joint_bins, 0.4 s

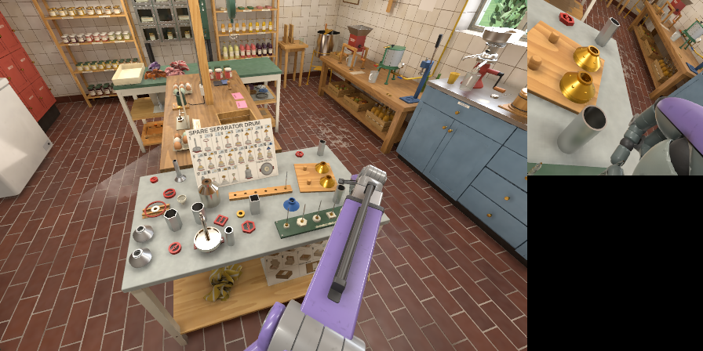R joints 65 88 51 11 -53 -19, 358 -556 129, 0 0 -100, 65 -76 0, 0, tips 18 39 104, 20 54 103, 7 32 73, -8 29 66, -17 31 58. Torso joints 686. Base. Camera 24 121 833, 61 -43 -67, -57 -82 0

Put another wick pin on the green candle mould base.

127 128 128 128 128 129 0 128 128 128 128 128 128 128 128 128 128 128 128 128 128 128 128 128 128 128
